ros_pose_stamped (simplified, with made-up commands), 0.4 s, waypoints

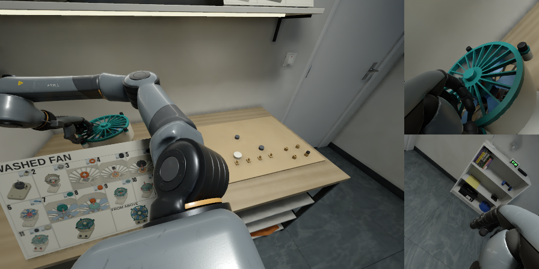R 437 -270 266, -1 0 -100, 100 1 -1, 96, tips 17 -13 122, 29 106 123, 6 107 125, -18 107 121. L -298 606 183, 0 5 -100, -23 -97 -5, 4, tips 18 -33 105, 25 -63 109, 6 -44 75, -13 -40 66. Base. Head 76 40. Camera 73 79 548, 19 75 -63, 97 -24 0
right_pose: {position: {x: 0.4369, y: -0.2704, z: 0.2656}, orientation: {x: -0.705, y: -0.709, z: 0.002, w: 0.003}}
right_gripper: {position: 0.0960}
right_thumb: {thumb_x: 0.0169, thumb_y: -0.0127, thumb_z: 0.1219}
right_index: {index_x: 0.0291, index_y: 0.1060, index_z: 0.1235}
right_middle: {middle_x: 0.0056, middle_y: 0.1070, middle_z: 0.1246}
right_ring: {ring_x: -0.0180, ring_y: 0.1068, ring_z: 0.1211}
left_pose: {position: {x: -0.2976, y: 0.6061, z: 0.1826}, orientation: {x: -0.993, y: 0.115, z: 0.003, w: 0.027}}
left_gripper: {position: 0.0044}
left_thumb: {thumb_x: 0.0179, thumb_y: -0.0326, thumb_z: 0.1045}
left_index: {index_x: 0.0254, index_y: -0.0628, index_z: 0.1090}
left_middle: {middle_x: 0.0056, middle_y: -0.0441, middle_z: 0.0748}
left_ring: {ring_x: -0.0131, ring_y: -0.0401, ring_z: 0.0664}
base: {forward: 0.0000, left: 0.0000, turn_left: 0.000}
head: {pan: 1.327, tilt: 0.691}

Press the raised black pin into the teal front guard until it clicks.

right_pose: {position: {x: 0.4355, y: -0.2676, z: 0.2669}, orientation: {x: -0.708, y: -0.707, z: 0.000, w: 0.000}}
right_thumb: {thumb_x: 0.0168, thumb_y: -0.0127, thumb_z: 0.1219}
right_index: {index_x: 0.0291, index_y: 0.1059, index_z: 0.1235}
left_pose: {position: {x: -0.2989, y: 0.6084, z: 0.1686}, orientation: {x: -0.993, y: 0.114, z: -0.001, w: 0.029}}
left_gripper: {position: 0.0093}
left_thumb: {thumb_x: 0.0170, thumb_y: -0.0273, thumb_z: 0.1105}
left_index: {index_x: 0.0251, index_y: -0.0626, index_z: 0.1090}
left_middle: {middle_x: 0.0056, middle_y: -0.0441, middle_z: 0.0749}
left_ring: {ring_x: -0.0132, ring_y: -0.0402, ring_z: 0.0660}
